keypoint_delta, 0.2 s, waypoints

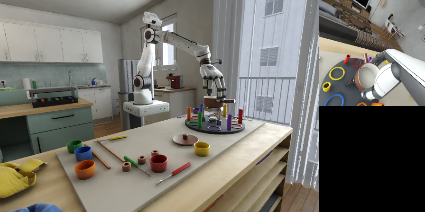R 308 143 905, 1 100 0, 13 0 -99, 105, tips 21 5 177, 34 131 178, 9 131 178, -14 61 79, -31 59 72. Base. Camera 315, -1 20 98, 100 3 0

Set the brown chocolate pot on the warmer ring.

R500503499502500486500500516t501535498i499482500m500484499r500500500l501500500 B500500500
